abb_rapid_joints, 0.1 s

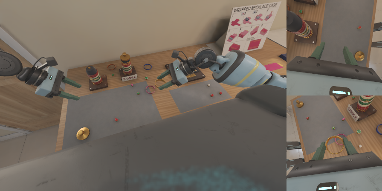R joints 65 65 -47 121 -84 57 -34, 443 -196 943, 18 69 -70, 97 -25 0, 57. L joints 111 56 -91 103 111 -67 127, 491 206 959, -3 -50 -86, -100 6 0, 60. Torso joints 434. Base. Camera 165 -19 1329, 50 -15 -85, -28 -96 0
T_ROB_R: MoveAbsJ [64.7,65.0,-46.8,120.8,-84.3,57.4,-33.6], vmax, fine, tool0;
T_ROB_R: g_MoveTo 57.4;
T_ROB_L: MoveAbsJ [110.8,56.3,-91.1,102.7,111.3,-67.1,127.3], vmax, fine, tool0;
T_ROB_L: g_MoveTo 60.2;
Set_torso [433.6];
Set_base [0.0,0.0,0.0];

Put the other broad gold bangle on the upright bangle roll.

T_ROB_R: MoveAbsJ [71.0,55.4,-48.9,118.5,-90.4,62.0,-25.5], vmax, fine, tool0;
T_ROB_R: g_MoveTo 47.6;
T_ROB_L: MoveAbsJ [111.6,57.4,-92.0,108.0,108.2,-71.5,125.1], vmax, fine, tool0;
T_ROB_L: g_MoveTo 58.2;
Set_base [0.1,0.0,0.0];
